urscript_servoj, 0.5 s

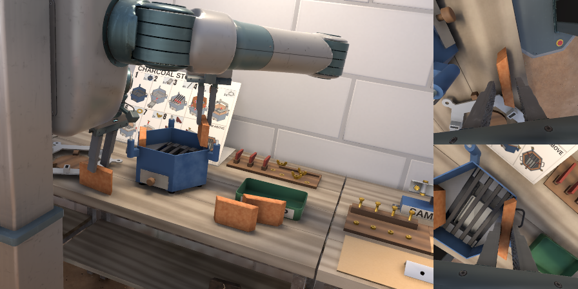R joints 85 38 -88 118 -94 91 50, 518 -156 193, -1 0 -100, 49 -87 -1, 19. L joints 88 2 -121 137 -107 80 41, 288 54 77, 2 21 -98, -99 12 0, 39. Torso joints 750. Base. Camera -647 -620 589, 88 31 -35, 37 -92 11
servoj([1.4756, 0.6713, -1.5363, 2.0652, -1.6406, 1.5875, 0.8762]) # right
rq_move(216) # right
servoj([1.5377, 0.0349, -2.1111, 2.3908, -1.8625, 1.3951, 0.7164]) # left
rq_move(176) # left
set_torso([0.750])
set_base([0.000, 0.000, 0.0000])

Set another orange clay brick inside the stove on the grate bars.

servoj([1.3979, 0.6749, -1.5806, 2.0417, -1.7374, 1.5300, 0.8554]) # right
rq_move(254) # right
servoj([1.5251, 0.0326, -2.1294, 2.3815, -1.8853, 1.3894, 0.7165]) # left
set_base([0.000, 0.000, 0.0001])
